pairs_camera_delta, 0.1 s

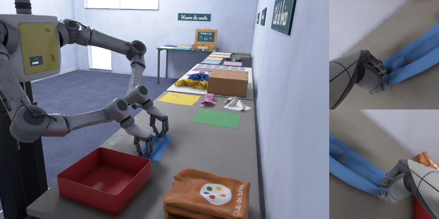R -92 195 1163, -1 95 32, 96 10 -25, 4, tips 16 37 135, 25 56 136, 7 58 135, -11 55 132. L -31 126 1372, -1 95 32, -96 -10 25, 0, tips 18 -46 131, 25 -62 134, 6 -62 134, -11 -60 131. Base. Camera 586, 3 -94 -33

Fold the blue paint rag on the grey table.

R: position x=+1 y=+4 z=+1 rotation rx=+0.0 ry=+0.0 rz=+0.2 grip=-4 thumb thumb_x=+0 thumb_y=+2 thumb_z=-1 index index_x=+0 index_y=-5 index_z=-1 middle middle_x=+0 middle_y=-5 middle_z=+0 ring ring_x=+0 ring_y=-3 ring_z=+0 | L: position x=+2 y=+3 z=+1 rotation rx=+0.1 ry=-0.1 rz=+0.1 thumb thumb_x=+2 thumb_y=-23 thumb_z=-11 index index_x=-3 index_y=+14 index_z=-6 middle middle_x=+0 middle_y=+7 middle_z=-3 ring ring_x=+0 ring_y=+1 ring_z=+0 | base forward=+0 left=+0 turn_left=+0.0
